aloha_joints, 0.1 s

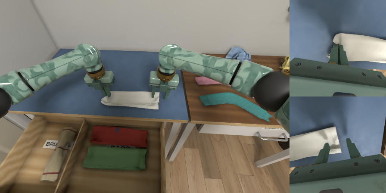R joints 90 11 -91 68 111 -94 87, 576 -26 818, 1 8 -100, -2 -100 -9, 48. L joints 77 37 -72 80 108 -102 72, 575 219 805, 0 -12 -99, 0 -99 12, 3. Torso joints 250. Base. Head 5 50. Camera 181 7 1279, 64 6 -77, 9 -100 0
[1.350, 0.649, -1.263, 1.401, 1.883, -1.787, 1.255, 0.03, 1.574, 0.184, -1.586, 1.185, 1.941, -1.644, 1.515, 0.43, 0.250, 0.000, 0.000, 0.000, 0.088, 0.874]

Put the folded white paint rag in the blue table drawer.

[1.349, 0.649, -1.263, 1.401, 1.883, -1.786, 1.254, 0.04, 1.580, 0.176, -1.585, 1.183, 1.948, -1.650, 1.523, 0.43, 0.250, 0.000, 0.000, 0.000, 0.089, 0.874]
